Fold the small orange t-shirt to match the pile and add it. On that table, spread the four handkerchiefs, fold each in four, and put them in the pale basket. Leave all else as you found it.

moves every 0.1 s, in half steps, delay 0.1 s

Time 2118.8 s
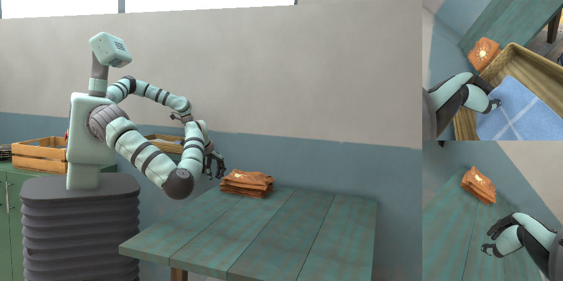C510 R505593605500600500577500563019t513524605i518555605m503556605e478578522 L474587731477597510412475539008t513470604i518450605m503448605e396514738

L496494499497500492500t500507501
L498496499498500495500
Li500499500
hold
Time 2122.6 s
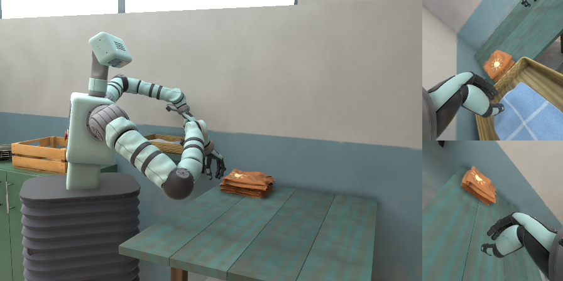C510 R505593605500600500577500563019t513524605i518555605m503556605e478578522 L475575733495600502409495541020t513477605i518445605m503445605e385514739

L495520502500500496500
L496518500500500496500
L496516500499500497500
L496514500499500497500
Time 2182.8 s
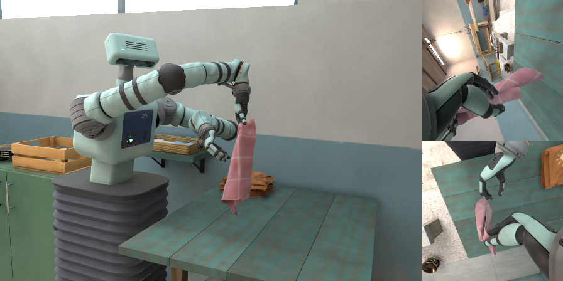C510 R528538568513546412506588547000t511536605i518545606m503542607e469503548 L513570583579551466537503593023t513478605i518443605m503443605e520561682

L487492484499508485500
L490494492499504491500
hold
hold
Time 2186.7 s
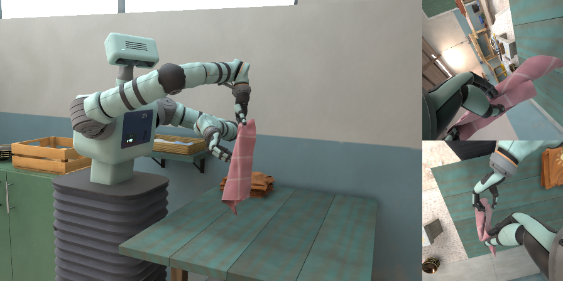C510 R528538567513546412506588547000t511536605i518545606m503542607e469503548 L520569573580541456548500588023t513478605i518443605m503443605e521559680

L505498498496520494500
L507498498496518494500
L507500498498518495500
L508500497498516495500
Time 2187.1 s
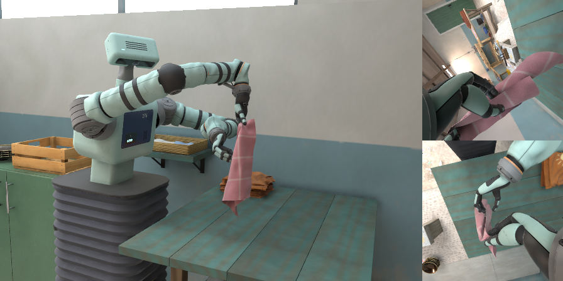C510 R528538568513546412506588547000t511536605i518545606m503542607e469503548 L522569573574536444560500580023t513478605i518443605m503443605e520556685

L508498497495514496500
L508498497497514497500
L510498497497514497500
L510496497497514497500
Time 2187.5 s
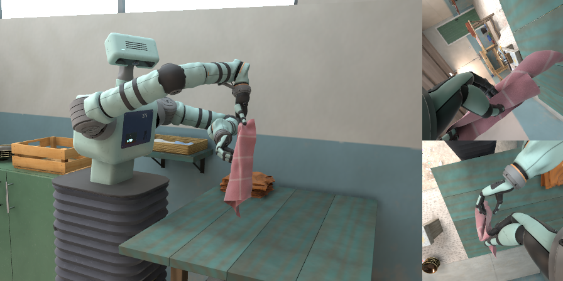C510 R528538568513546412506588547000t511536605i518545606m503542607e469503548 L524569572569532435568500573023t513478605i518443605m503443605e520553688

L508496497497512497500
L505496498497508497500
hold
hold
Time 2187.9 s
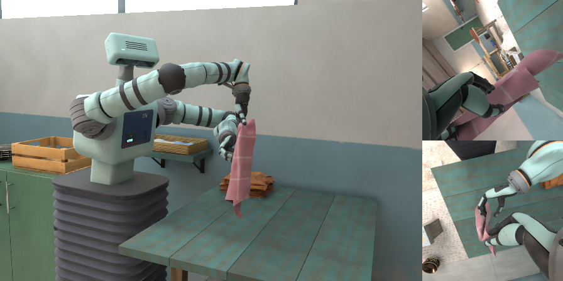C510 R528538568513546412506588547000t511536605i518545606m503542607e469503548 L526569571565530430573500568023t513478605i518443605m503443605e521550689

hold
hold
hold
hold
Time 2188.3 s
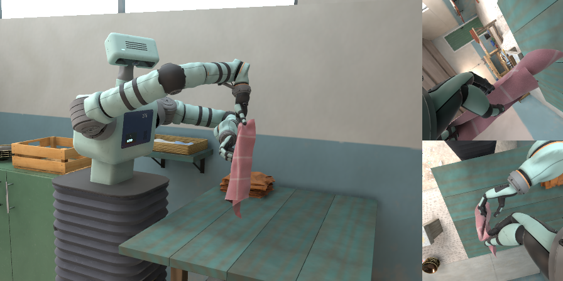C510 R528538568513546412506588547000t511536605i518545606m503542607e469503548 L526569571565530430573500568023t513478605i518443605m503443605e521550689

hold
hold
hold
hold
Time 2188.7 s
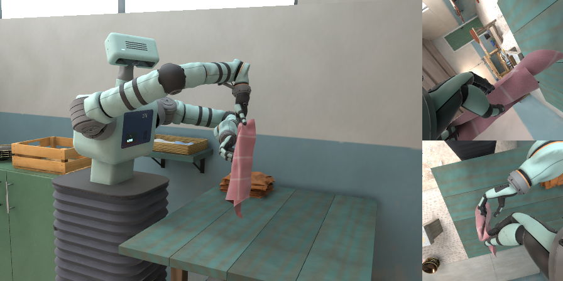C510 R528538568513546412506588547000t511536605i518545606m503542607e469503548 L526569571565530430573500568023t513478605i518443605m503443605e521550689

hold
L498502499
L498506499
L498512499
L498514499
L497516501
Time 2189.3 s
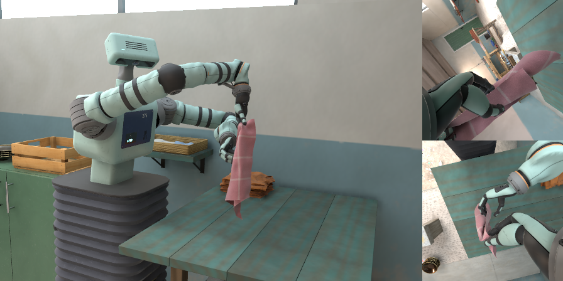C510 R528538568513546412506588547000t511536605i518545606m503542607e469503548 L526571572565530430573500568023t513478605i518443605m503443605e520552690

L497516501
L500516500
L500516500
L497516501
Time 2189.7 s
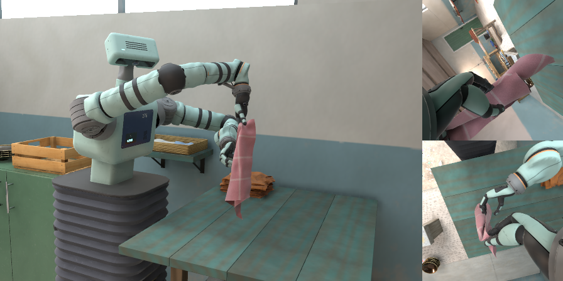C510 R528538568513546412506588547000t511536605i518545606m503542607e469503548 L526576572565530430573500568023t513478605i518443605m503443605e519555690

L499516502
L499512502
L498508499
hold
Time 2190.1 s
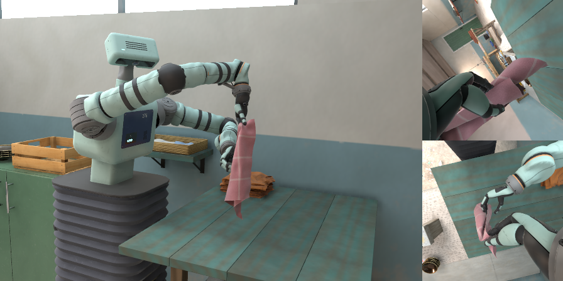C510 R528538568513546412506588547000t511536605i518545606m503542607e469503548 L527579572565530430573500568023t513478605i518443605m503443605e519558690

hold
hold
hold
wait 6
L496502500t500498500i500502500m500502500
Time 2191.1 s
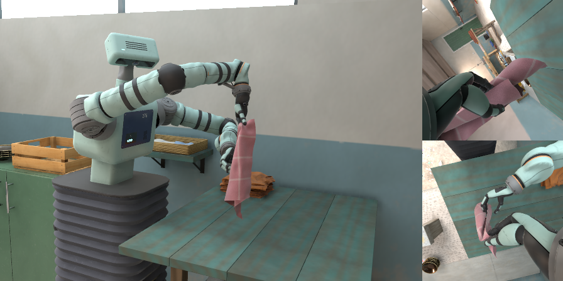C510 R528538568513546412506588547000t511536605i518545606m503542607e469503548 L527580572565530430573500568023t513478605i518443605m503443605e519558690

L494506500t500496499i500503499m500501500
L494510500t500498500i500502500m500501500
L493514502t500497499i500502499
L491514501t500494498i500504499m500502499
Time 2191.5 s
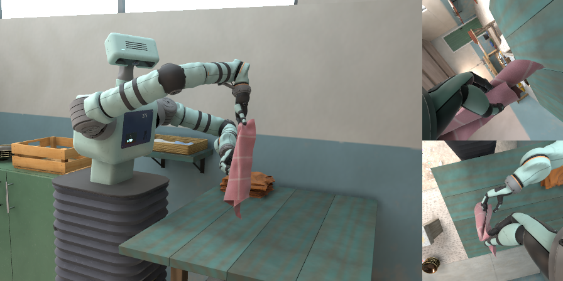C510 R528538568513546412506588547000t511536605i518545606m503542607e469503548 L526582573565530430573500568018t513475604i518446605m503444605e518560691

L491514501t500499500i500500501m500499500
L494512500t500497500i500501500m500501500
L496508500t501495499i500503499m500502500
Lt500503501i500499500m500501501
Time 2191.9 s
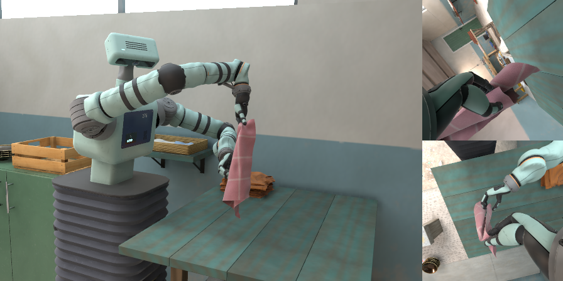C510 R528538568513546412506588547000t511536605i518545606m503542607e469503548 L525586573565530430573500568012t513471603i518449605m503446605e517563691

Li500497501
hold
hold
hold
hold
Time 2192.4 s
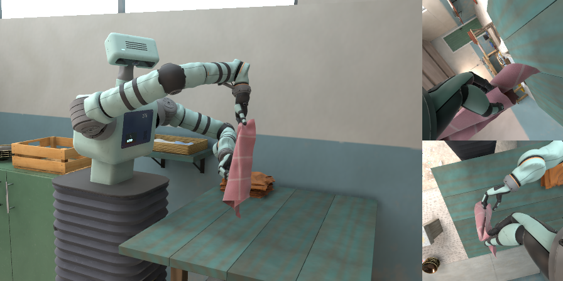C510 R528538568513546412506588547000t511536605i518545606m503542607e469503548 L525586573565530430573500568017t513475605i518446605m503446606e517563691

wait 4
Lt500497500i500502500m500502500
Lt500494500i500505500m500506500
Li500506500
Lt500495500i500506500m500506500
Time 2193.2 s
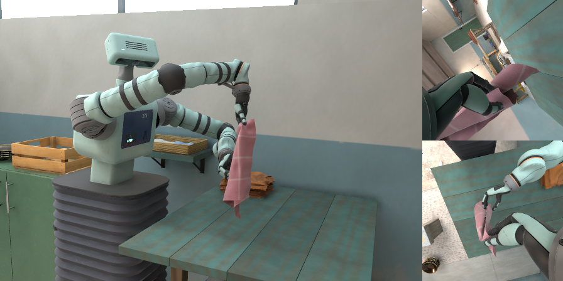C510 R528538568513546412506588547000t511536605i518545606m503542607e469503548 L525586573565530430573500568009t513471605i518450606m503450606e517563691

Lt500495500i500506500m500506500
Lt500495500i500506500m500506500
Lt500495500i500507499m500506499
Lt500494500i500507498m500506499
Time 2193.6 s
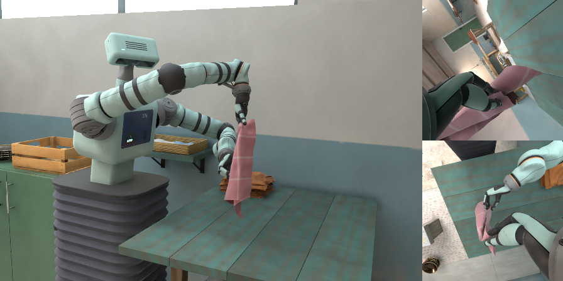C510 R528538568513546412506588547000t511536605i518545606m503542607e469503548 L525586573565530430573500568000t513467605i518456606m503457606e517563691

Lt500493499m500506499
Lm500503499
Lt501487496i499508497m501505497
Lt501485495i498510496m501506497
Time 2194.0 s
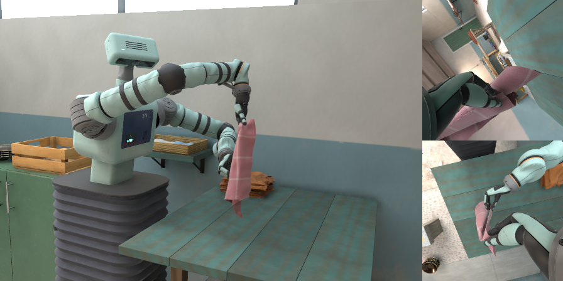C510 R528538568513546412506588547000t511536605i518545606m503542607e469503548 L525586573565530430573500568000t513466606i519457606m503458607e517563691

hold
hold
Lt501486496
hold
hold
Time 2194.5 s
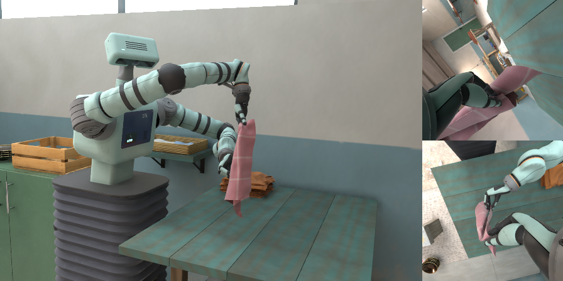C510 R528538568513546412506588547000t511536605i518545606m503542607e469503548 L525586573565530430573500568000t512466606i517458606m503458607e517563691

hold
hold
hold
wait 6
R502496501504502500500 L492496505505500504500
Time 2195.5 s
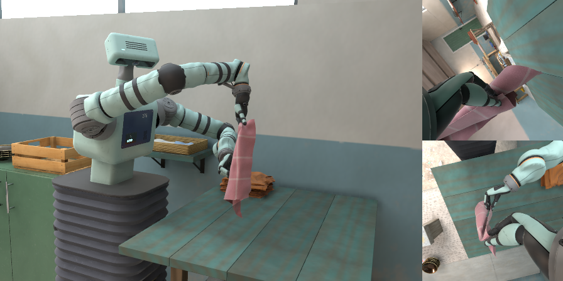C510 R528538568513546412506588547000t511536605i518545606m503542607e469503548 L525586573565530430573500568000t512466606i517457606m503458607e517563691

R509496504509504499500 L487494512507498509500
R515496506516506498500 L484490519511494515500
R519498507520506497500 L480488524514492518500
R521500506522506498500 L478486528516492519500
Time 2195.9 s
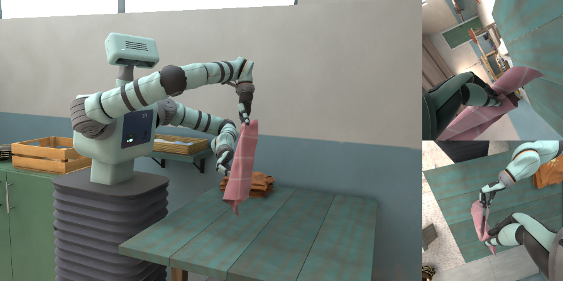C510 R532538569510555417509582556000t511536605i518545606m503542607e470505550 L522585577564542436570502571000t512466606i517457606m503458607e518557693

R521500506522508498500 L479484526516492519500
R520500508520508497500 L480484524516492519500
R520502510520508497500 L480484524516492519500
R518502509523508496500 L482482525516492519500
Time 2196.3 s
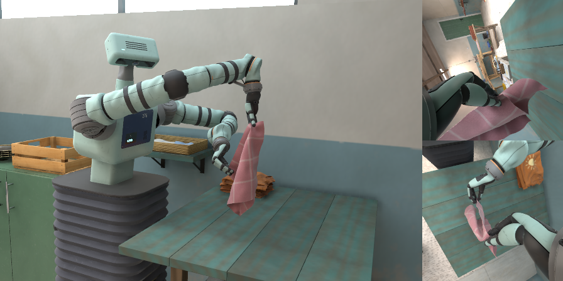C510 R537540572505568427514572568000t511536605i518545606m503542607e472508554 L518582584560559446565503576000t512466606i517457606m503458607e519548695

R516502508523508496500 L482482525516492519500
R517504507520508497500 L482480523517492522500
R519506507520506497500 L482478523517492522500
R518508509520506497500 L482476523516492519500
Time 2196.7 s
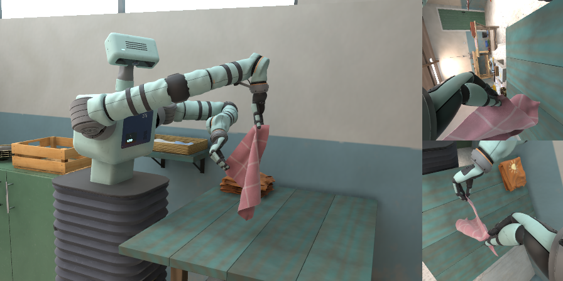C510 R542541574503580440519559579000t512536605i518545606m503542607e473511559 L514579590553574458559503581000t512466606i517457606m503458607e519537697

R517510511520508497500 L482478523516492519500
R515512510523508496500 L485476522516492519500
R509514510523508496500 L485474522516492519500
R505514508520508497500e502512522 L488474521515492521500
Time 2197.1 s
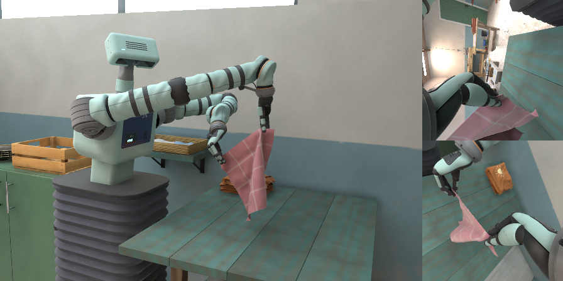C510 R547545578501589454525544586000t512536605i518545606m503542607e474514564 L511575596544585471554501584000t512466606i517457606m503458607e518527698

R501508503511504498500e499508530 L489474517514494518500
L494482510509496510500
hold
L496498499502500501500
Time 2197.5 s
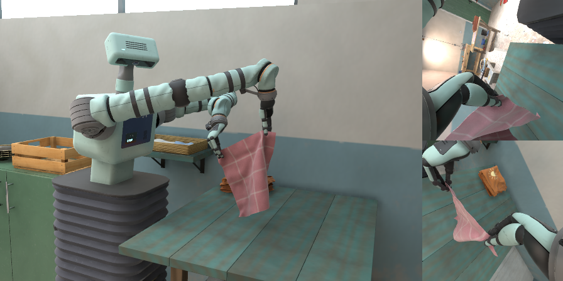C510 R548546578500591459527540588000t512536605i518545606m503542607e474514568 L510571599537591478551500586000t512466606i517457606m503458607e517523699

hold
L496498499500500500500
hold
hold
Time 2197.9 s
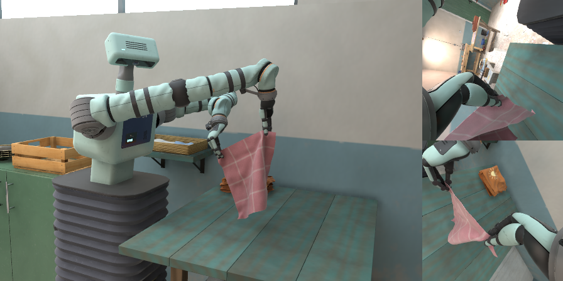C510 R548546578500591459527540588000t512536605i518545606m503542607e474514568 L510572599536591479551500586000t512466606i517457606m503458607e517523699

hold
hold
hold
hold
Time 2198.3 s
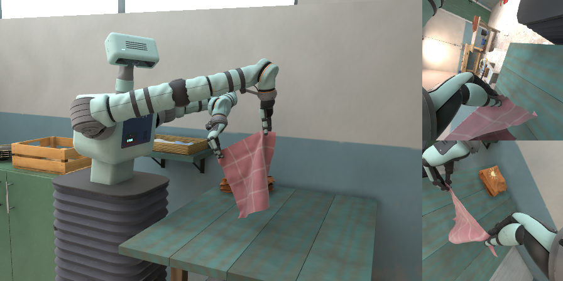C510 R548546578500591459527540588000t512536605i518545606m503542607e474514568 L510572599536591479551500586000t512466606i517457606m503458607e517523699

hold
hold
hold
hold
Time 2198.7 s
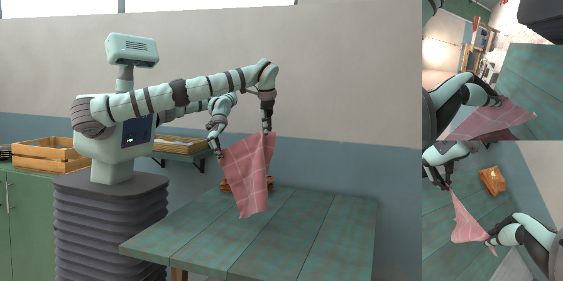C510 R548546578500591459527540588000t512536605i518545606m503542607e474514568 L510572599536591479551500586000t512466606i517457606m503458607e517523699

hold
hold
hold
hold
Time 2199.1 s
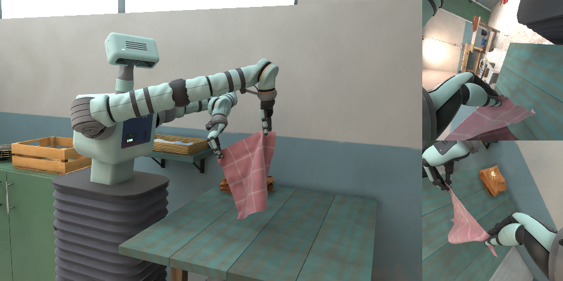C510 R548546578500591459527540588000t512536605i518545606m503542607e474514568 L510572599536591479551500586000t512466606i517457606m503458607e517523699

hold
hold
hold
hold
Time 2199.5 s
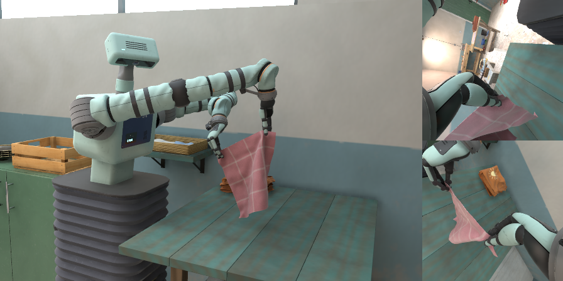C510 R548546578500591459527540588000t512536605i518545606m503542607e474514568 L510572599536591479551500586000t512466606i517457606m503458607e517523699

hold
hold
hold
hold
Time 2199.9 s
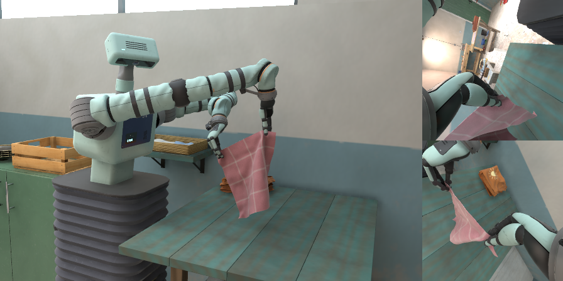C510 R548546578500591459527540588000t512536605i518545606m503542607e474514568 L510572599536591479551500586000t512466606i517457606m503458607e517523699

hold
hold
hold
hold
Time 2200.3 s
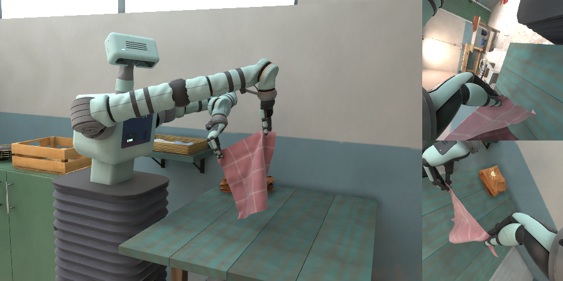C510 R548546578500591459527540588000t512536605i518545606m503542607e474514568 L510572599536591479551500586000t512466606i517457606m503458607e517523699

hold
hold
hold
hold
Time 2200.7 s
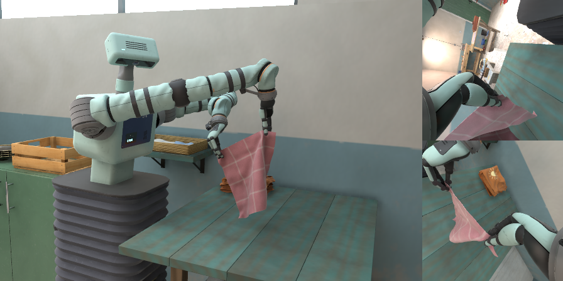C510 R548546578500591459527540588000t512536605i518545606m503542607e474514568 L510572599536591479551500586000t512466606i517457606m503458607e517523699

hold
hold
hold
hold
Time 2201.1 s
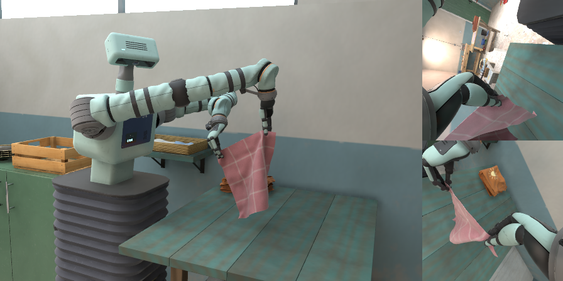C510 R548546578500591459527540588000t512536605i518545606m503542607e474514568 L510572599536591479551500586000t512466606i517457606m503458607e517523699

hold
hold
hold
hold
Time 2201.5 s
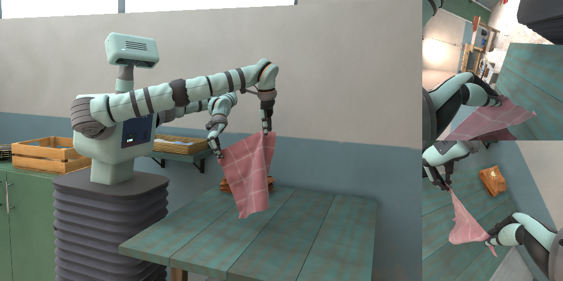C510 R548546578500591459527540588000t512536605i518545606m503542607e474514568 L510572599536591479551500586000t512466606i517457606m503458607e517523699

hold
hold
hold
hold
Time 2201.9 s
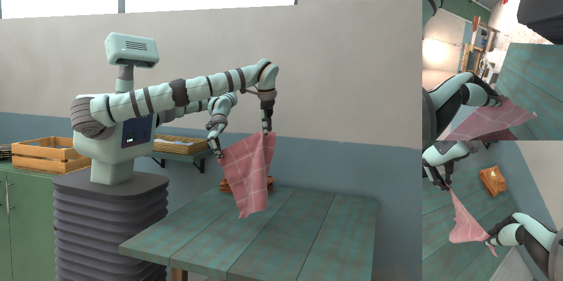C510 R548546578500591459527540588000t512536605i518545606m503542607e474514568 L510572599536591479551500586000t512466606i517457606m503458607e517523699

hold
hold
hold
hold
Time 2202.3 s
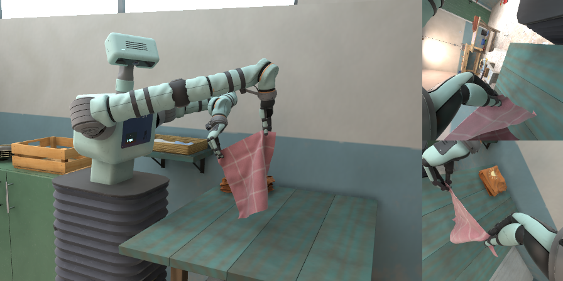C510 R548546578500591459527540588000t512536605i518545606m503542607e474514568 L510572599536591479551500586000t512466606i517457606m503458607e517523699

hold
hold
hold
hold
hold
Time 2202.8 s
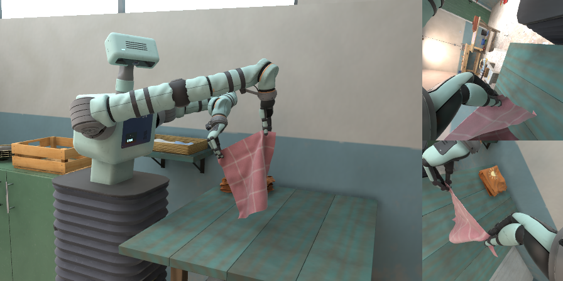C510 R548546578500591459527540588000t512536605i518545606m503542607e474514568 L510572599536591479551500586000t512466606i517457606m503458607e517523699

hold
hold
hold
hold
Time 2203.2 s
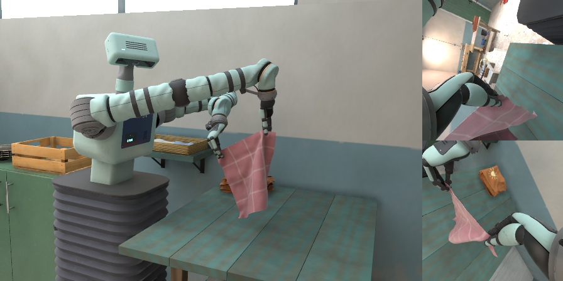C510 R548546578500591459527540588000t512536605i518545606m503542607e474514568 L510572599536591479551500586000t512466606i517457606m503458607e517523699

hold
hold
hold
hold
R490502503504502500500e504506452 L489492502503498503500
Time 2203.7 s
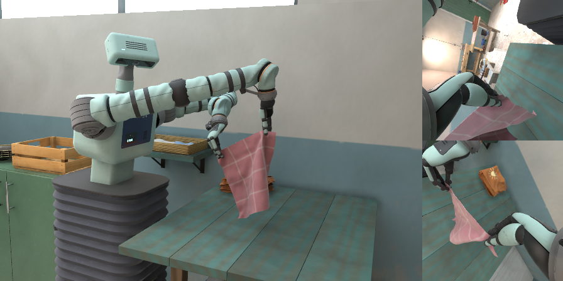C510 R548546578500591459527540588000t512536605i518545606m503542607e474514568 L510572599536591479551500586000t512466606i517457606m503458607e517523699

R481508504506504500500e504514412 L478488507505496508500
R473516502511506500500e501518408 L469484507510496513500
R473518504515508499500e499518426 L467480508513494516500
R476520506516508502500 L468478511513492516500
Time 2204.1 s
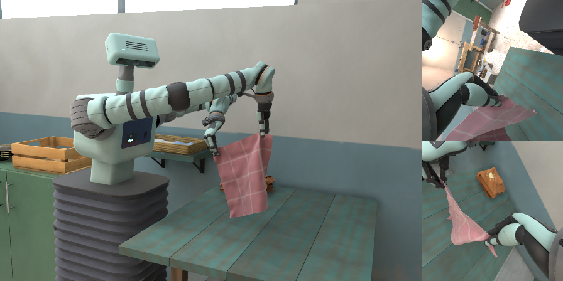C510 R544550580499594465531534589000t512536605i518545606m503542607e474517549 L504569601528595486547498588000t512466606i517457606m503458607e516519698

R484520509516508502500 L472478511513492516500
R493520508517510500500 L479476509514494518500
R499520504517510500500 L484474507515494521500
R502520505516510502500 L489472506516492519500
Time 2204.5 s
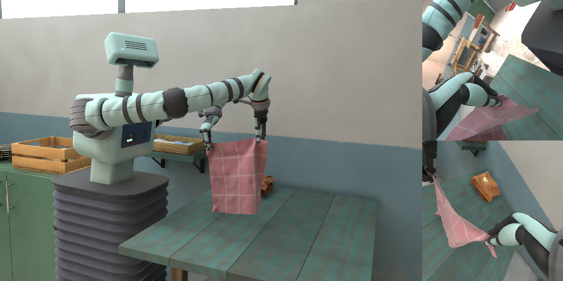C510 R543555582496597477537523590000t512536605i518545606m503542607e473522541 L499564604515599498543495590000t512466606i517457606m503458607e516514696

R503520510516508502500 L491472507514492518500
R501514509513506501500 L495478507511494515500
R499510508509506499500 L498484506509496510500
L497490503
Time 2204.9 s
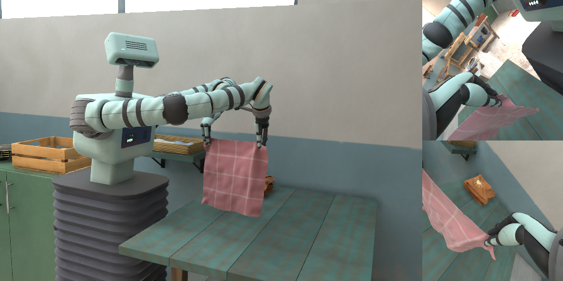C510 R544559585494599487542515590000t512536605i518545606m503542607e473526540 L498560606504600508539491592000t512466606i517457606m503458607e516512695

R498498499503500499500
hold
R496498499
hold
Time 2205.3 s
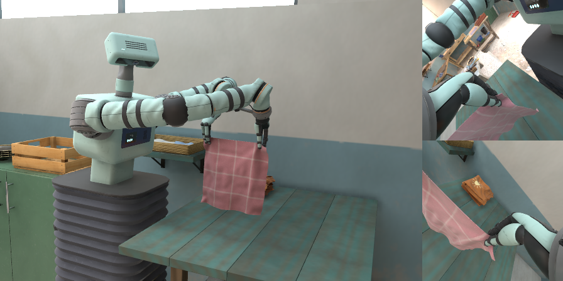C510 R544559585494599488542514590000t512536605i518545606m503541607e473526540 L498559606504600508539491592000t512466606i517457606m503458607e516512695

hold
L496496499
hold
hold
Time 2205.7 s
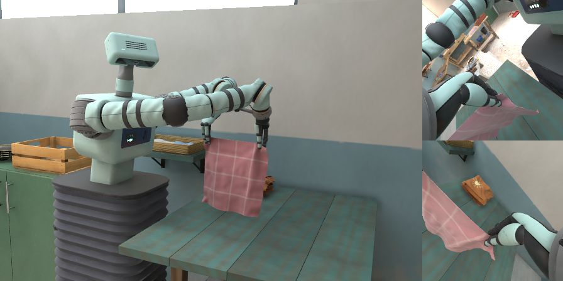C510 R544559585494599488542514590000t512536605i518545606m503541607e473526540 L498559606504600508539491592000t512466606i517457606m503458607e516511695

hold
hold
hold
hold
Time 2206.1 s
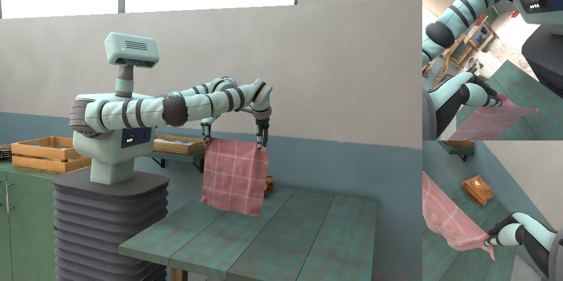C510 R544559585494599488542514590000t512536605i518545606m503541607e473526540 L498559606504600508539491592000t512466606i517457606m503458607e516511695

hold
hold
hold
hold
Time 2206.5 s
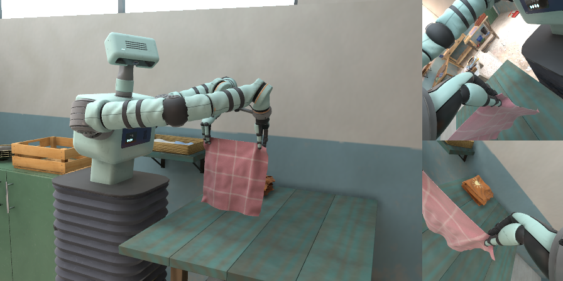C510 R544559585494599488542514590000t512536605i518545606m503541607e473526540 L498559606504600508539491592000t512466606i517457606m503458607e516512695

hold
hold
R499498508 L502498507
R502500516 L507500516
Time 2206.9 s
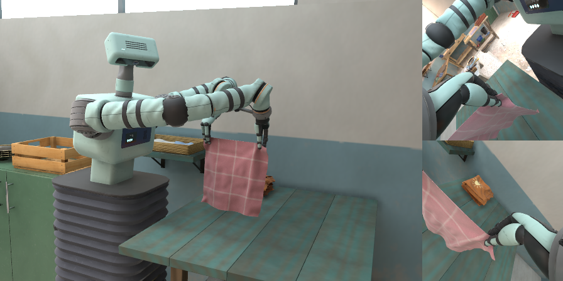C510 R544560585494599488542514590000t512536605i518545606m503541607e474526541 L499559606504600508539491592000t512466606i517457606m503458607e515512696

R505504521 L508504518503500499500
R504508519 L508508518
R499510508503500497500 L503512508505498498500
R493512495508500497500 L496514494508500497500
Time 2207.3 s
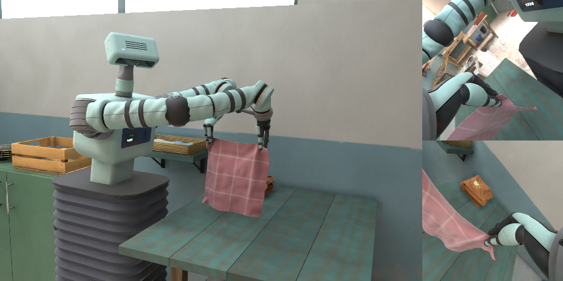C510 R546562589495599488542513590000t512536605i518545606m503541607e474528544 L501562610504599510539489592000t512466606i517457606m503458607e515513698

R489518483510500495500 L489516483510500495500
R489522479510500495500 L489520479510500495500
R487522478510500495500 L487524478508500495500
R485522477510500495500 L486524480508500497500
